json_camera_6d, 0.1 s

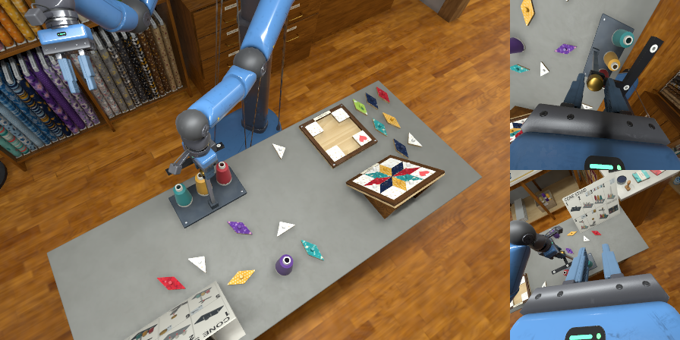R -391 -191 712, 18 94 28, -97 22 -13, 28. L -151 -2 939, -1 47 88, -67 -66 34, 38. Base. Camera 2005, 1 -47 -88
{"right": {"position": [-0.391, -0.191, 0.712], "rotation": [0.183, 0.248, -0.951, -0.966, 0.224, -0.127], "gripper": 0.028}, "left": {"position": [-0.151, -0.002, 0.939], "rotation": [-0.740, 0.589, -0.324, -0.672, -0.657, 0.341], "gripper": 0.038}, "base": [0.000, 0.000, 0.000]}

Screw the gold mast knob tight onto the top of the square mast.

{"right": {"position": [-0.392, -0.190, 0.712], "rotation": [0.182, 0.248, -0.951, -0.966, 0.224, -0.127], "gripper": 0.028}, "left": {"position": [-0.151, -0.001, 0.939], "rotation": [-0.740, 0.589, -0.324, -0.672, -0.658, 0.340], "gripper": 0.000}, "base": [0.000, 0.000, 0.000]}
